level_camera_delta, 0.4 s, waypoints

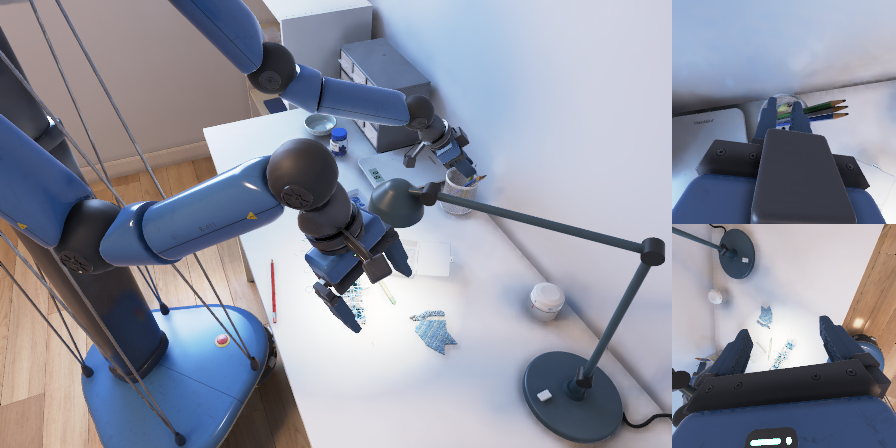R 53 521 379, 40 92 -2, -68 28 -67, 94. L 317 718 897, 65 75 10, 7 7 -100, 22. Camera 1591, 0 71 70, 100 0 0

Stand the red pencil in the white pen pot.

R499500500 L441468475481490501508
